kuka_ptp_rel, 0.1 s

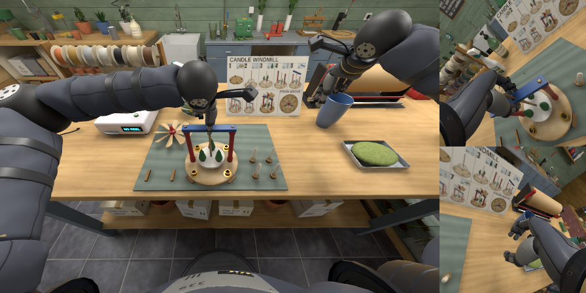R joints 105 64 -84 107 67 -94 68, 548 -359 260, 0 0 -100, 87 -50 0, 35, tips 15 22 124, 24 72 125, 6 72 125, -10 41 66, -21 39 59. L joints 98 22 -82 114 63 -98 85, 491 10 208, 1 4 -100, -100 4 -1, 19, tips 15 -28 125, 24 -63 125, 6 -63 125, -10 -43 56, -22 -42 51. Torso joints 714. Base. Head -3 49. Camera 128 -4 523, 66 -3 -75, -5 -100 0

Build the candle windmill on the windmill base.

R: PTP_REL {A1 -0.73, A2 -0.19, A3 -0.16, A4 1.55, A5 -0.43, A6 -0.08, A7 1.82}
R: GRIP(31.8)
R: SET_thumb({thumb_x 0.0, thumb_y 1.9, thumb_z 0.0})
R: SET_index({index_x -1.0, index_y -1.6, index_z 0.0})
R: SET_middle({middle_x 0.5, middle_y -1.6, middle_z 0.0})
R: SET_ring({ring_x 0.0, ring_y 0.0, ring_z -1.0})
R: SET_little({little_x -0.1, little_y 0.0, little_z -1.0})
L: GRIP(4.9)
L: SET_thumb({thumb_x -1.0, thumb_y 8.0, thumb_z 2.0})
L: SET_index({index_x 0.6, index_y -3.3, index_z 1.2})
L: SET_middle({middle_x 0.2, middle_y -2.6, middle_z 1.2})
